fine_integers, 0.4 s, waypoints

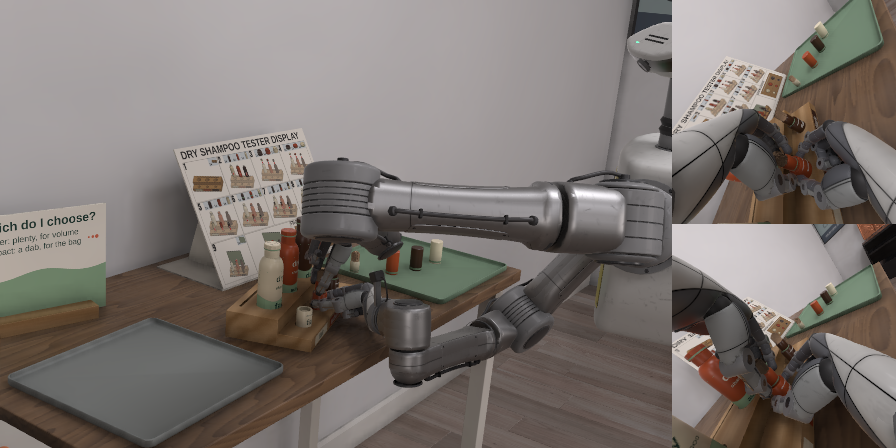R 627 27 881, 96 5 -26, 5 -100 0, 11, tips 15 32 134, 17 69 135, 7 48 68, -11 46 60. L 629 31 916, 27 7 -96, -50 86 -7, 29, tips 15 -28 134, 26 -74 135, 7 -73 135, -11 -43 70. Base. Camera -23 1462 1497, 39 -88 -28, -90 -42 7
62700,2718,88099,-24653,-669,-18933,1086,1547,3154,13366,1696,6911,13458,687,4810,6800,-1086,4622,6046,62933,3086,91621,-7554,27580,15,2884,1496,-2848,13384,2560,-7371,13497,686,-7333,13475,-1066,-4321,7050,0,0,0

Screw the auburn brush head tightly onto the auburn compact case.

62705,2617,88111,-24647,-659,-18937,0,1743,4722,12857,1866,5564,13057,682,4794,6797,-1083,4577,6037,63106,2714,91680,-15424,24008,1151,2940,1475,-2835,13385,2558,-7355,13493,687,-7322,13477,-1066,-4321,7150,-5,2,2
